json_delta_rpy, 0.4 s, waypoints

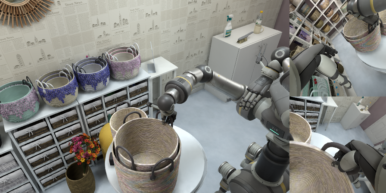R 652 -337 1137, 19 -2 -98, -86 -48 -16, 1, tips 14 31 104, 18 45 104, 4 43 104, -10 39 101, -23 41 91. L 429 -63 1352, 0 0 -100, -100 0 0, 81, tips 13 10 103, 18 -89 104, 3 -90 105, -11 -90 102, -24 -88 86. Camera 1154 306 1935, -41 -67 -61, -84 54 -3

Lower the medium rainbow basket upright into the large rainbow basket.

{"right": {"position": {"x": -2.0, "y": -1.1, "z": 6.3}, "rotation": {"roll": 0.8, "pitch": -3.1, "yaw": -0.4}, "grip": 0.00, "thumb": {"thumb_x": 1.6, "thumb_y": 26.2, "thumb_z": -13.1}, "index": {"index_x": -2.8, "index_y": -21.7, "index_z": -12.9}, "middle": {"middle_x": 0.3, "middle_y": -8.6, "middle_z": -4.9}, "ring": {"ring_x": 1.1, "ring_y": -5.3, "ring_z": -2.8}, "little": {"little_x": 0.1, "little_y": -0.1, "little_z": -0.1}}, "left": {"position": {"x": -0.6, "y": 0.1, "z": 0.3}}}
